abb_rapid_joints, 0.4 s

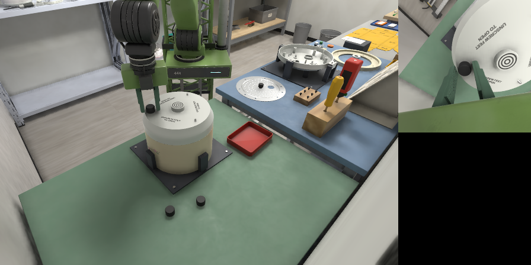R joints 10 29 107 0 44 159, 775 -125 181, 0 0 -100, -19 98 0, 33. Torso joints 568. Base. Camera 1347 -14 585, -75 4 -66, 5 100 0
MoveAbsJ [9.9,29.0,107.3,0.0,43.7,159.1], vmax, fine, tool0;
g_MoveTo 32.7;
Set_torso [568.3];
Set_base [0.0,0.0,0.0];

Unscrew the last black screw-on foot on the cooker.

MoveAbsJ [9.9,29.0,107.3,0.0,43.8,166.1], vmax, fine, tool0;
Set_base [0.1,-0.1,0.0];
